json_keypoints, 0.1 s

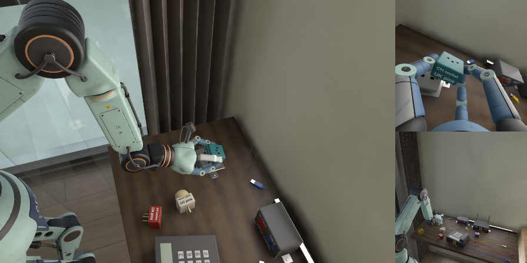R 557 -208 95, 86 -28 -43, -33 -94 -4, 31, tips 0 -54 146, 6 5 146, -6 5 146. Base. Camera 210 -587 847, 37 51 -78, 84 -54 4
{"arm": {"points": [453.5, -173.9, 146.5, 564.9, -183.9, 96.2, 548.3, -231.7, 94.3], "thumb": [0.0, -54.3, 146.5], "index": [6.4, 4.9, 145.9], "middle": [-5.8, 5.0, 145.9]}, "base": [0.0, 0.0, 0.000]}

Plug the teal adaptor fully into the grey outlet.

{"arm": {"points": [447.5, -163.4, 128.0, 563.4, -176.9, 94.9, 553.7, -211.2, 94.0], "thumb": [0.0, -41.8, 145.6], "index": [-4.5, -3.2, 138.8], "middle": [4.0, -2.1, 138.8]}, "base": [-0.1, 0.0, 0.000]}
